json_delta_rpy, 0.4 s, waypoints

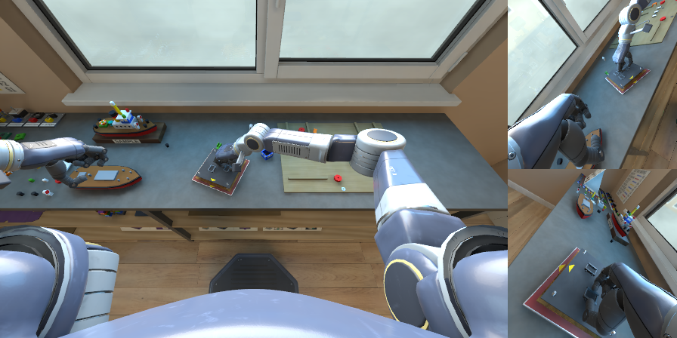R 487 107 31, -2 3 -100, 35 94 2, 8, tips 18 31 108, 18 63 109, 6 45 63, -10 42 56, -22 42 51. L 344 420 232, 0 -1 -100, -88 48 0, 21, tips 17 -22 107, 17 -72 108, 6 -43 74, -10 -40 66, -21 -39 60. Base. Head 0 57. Camera 103 2 630, 54 0 -84, 0 -100 0

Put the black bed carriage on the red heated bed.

{"right": {"position": {"x": 0.0, "y": -0.1, "z": -0.3}, "grip": 0.18, "thumb": {"thumb_x": -0.9, "thumb_y": -7.3, "thumb_z": -0.3}, "index": {"index_x": -0.9, "index_y": 8.0, "index_z": -0.4}, "middle": {"middle_x": 0.0, "middle_y": -1.0, "middle_z": 4.0}, "ring": {"ring_x": 0.1, "ring_y": -0.8, "ring_z": 3.0}, "little": {"little_x": 0.0, "little_y": -1.0, "little_z": 3.0}}, "left": {"position": {"x": -0.1, "y": 0.1, "z": 0.0}, "rotation": {"roll": -0.1, "pitch": 0.0, "yaw": 0.0}, "grip": 0.22, "thumb": {"thumb_x": 0.3, "thumb_y": -0.3, "thumb_z": 0.1}, "index": {"index_x": 0.0, "index_y": -0.1, "index_z": 0.1}, "middle": {"middle_x": 0.0, "middle_y": 0.3, "middle_z": 0.5}, "ring": {"ring_x": 0.0, "ring_y": -0.3, "ring_z": 0.5}, "little": {"little_x": 0.3, "little_y": 0.7, "little_z": -0.8}}}
